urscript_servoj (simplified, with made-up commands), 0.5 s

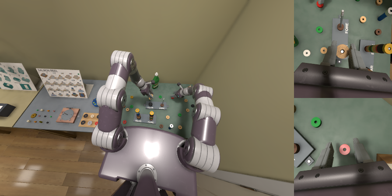R joints 9 81 14 52 63 37 57, 611 -155 59, 29 50 -82, 87 -50 1, 50. L joints -2 49 11 99 63 37 35, 470 57 197, 1 -54 -84, -100 0 -1, 31. Torso joints 873. Base. Camera 12 12 914, 51 10 -86, 18 -98 0
right: servoj([0.1575, 1.4223, 0.2360, 0.9039, 1.1029, 0.6436, 0.9992])
right: rq_move(120)
left: servoj([-0.0293, 0.8631, 0.1911, 1.7229, 1.0975, 0.6469, 0.6083])
left: rq_move(171)
set_torso([0.873])
set_base([0.000, 0.000, 0.0000])

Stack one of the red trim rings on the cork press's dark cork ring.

right: servoj([0.1576, 1.4254, 0.2335, 0.9014, 1.1000, 0.6449, 1.0027])
right: rq_move(118)
left: servoj([-0.0339, 0.9432, 0.2215, 1.6582, 1.1567, 0.6250, 0.5401])
left: rq_move(177)
